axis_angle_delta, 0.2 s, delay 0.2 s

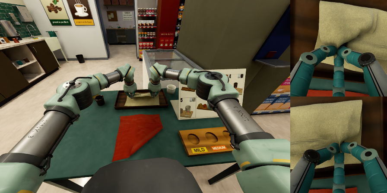R 697 -123 68, 29 -1 -96, -64 -75 -18, 1, tips 0 -6 149, 8 7 148, -7 5 149. L 702 42 67, 28 -1 -96, 60 -78 18, 0, tips 0 6 148, 9 -7 149, -6 -3 147. Base. Head -5 38. Camera 114 -8 523, 78 -7 -62, -9 -100 0

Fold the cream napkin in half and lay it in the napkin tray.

right position: -1.6 -0.8 -2.6; rotation: 0.00 1.00 0.01 6.3; gripper: 0.0; thumb: 0.0 1.3 -0.7; index: -1.5 -1.0 -0.9; middle: 1.5 -1.1 -1.0
left position: -1.4 0.9 -2.6; rotation: 0.05 1.00 -0.01 6.2; gripper: 0.0; thumb: 0.0 -1.3 -0.7; index: -1.6 1.1 -1.0; middle: 1.3 0.7 -0.8
base: 0.0 0.0 0.0
